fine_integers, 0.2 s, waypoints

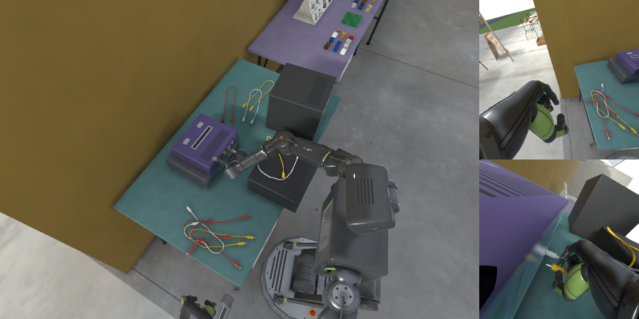R 536 -401 31, 18 -32 -93, -29 -92 26, 0, tips 17 35 106, 20 56 108, 6 45 62, -10 43 56, -22 41 51. L 439 333 422, 0 -42 -91, -100 1 0, 10, tips 17 -29 107, 17 -65 108, 6 -43 75, -10 -41 66, -22 -39 59. Base. Camera 305 377 1391, 14 -49 -86, -97 -26 0
53578,-40148,3109,27934,-3747,3301,35,1705,3521,10583,1968,5610,10766,638,4503,6226,-1003,4306,5554,-2177,4146,5090,43911,33334,42189,19759,-19914,4374,1041,1735,-2871,10656,1740,-6526,10803,627,-4300,7450,-982,-4051,6616,-2176,-3943,5941,0,0,0

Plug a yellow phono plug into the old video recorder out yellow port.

53988,-40275,3175,27935,-3734,3339,0,1992,5257,9605,2191,3969,9665,641,4421,6282,-1018,4336,5535,-2134,4145,5088,43892,33336,42202,19755,-19909,4378,1025,1739,-2850,10645,1751,-6554,10795,620,-4312,7474,-983,-4054,6630,-2161,-3943,5944,1,0,0
